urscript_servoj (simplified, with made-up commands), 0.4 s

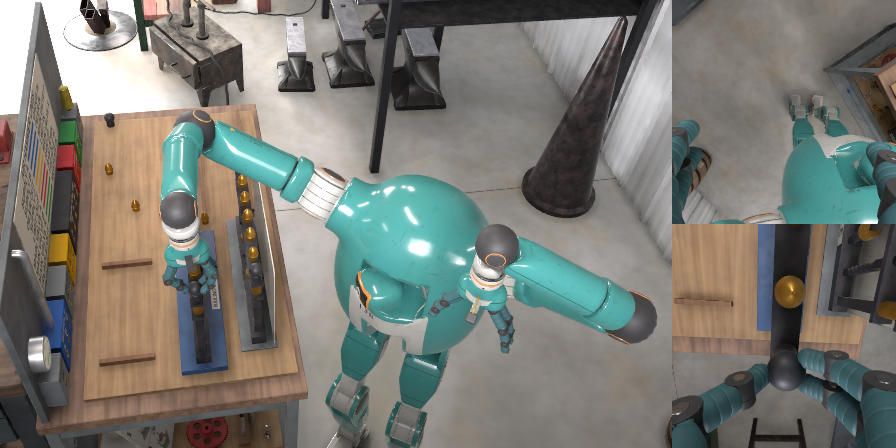R joints 139 97 -108 107 -61 97 80, 375 -363 1150, -2 4 -100, -70 72 4, 19, tips 0 -18 143, 12 18 145, -12 18 146. L joints 132 80 -64 112 -42 113 -15, 276 208 1275, 0 0 -100, 0 -100 0, 126, tips 0 75 145, 12 -74 147, -12 -74 147. Torso joints 473. Base. Camera 1161 296 2446, -62 -27 -73, -45 89 6
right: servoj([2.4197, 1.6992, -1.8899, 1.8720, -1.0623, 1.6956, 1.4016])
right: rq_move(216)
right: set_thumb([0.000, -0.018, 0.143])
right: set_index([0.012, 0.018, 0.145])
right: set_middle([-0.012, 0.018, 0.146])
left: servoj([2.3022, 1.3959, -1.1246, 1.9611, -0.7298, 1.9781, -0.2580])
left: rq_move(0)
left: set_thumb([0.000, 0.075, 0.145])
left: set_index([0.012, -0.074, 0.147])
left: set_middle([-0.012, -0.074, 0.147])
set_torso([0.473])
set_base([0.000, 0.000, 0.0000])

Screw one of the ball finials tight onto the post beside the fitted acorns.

right: servoj([2.4813, 1.7327, -1.9494, 1.9166, -1.0852, 1.6595, 2.3104])
right: rq_move(246)
right: set_thumb([0.000, 0.006, 0.132])
right: set_index([0.012, -0.002, 0.137])
right: set_middle([-0.012, -0.004, 0.137])
left: servoj([2.3028, 1.3942, -1.1249, 1.9603, -0.7301, 1.9781, -0.2573])
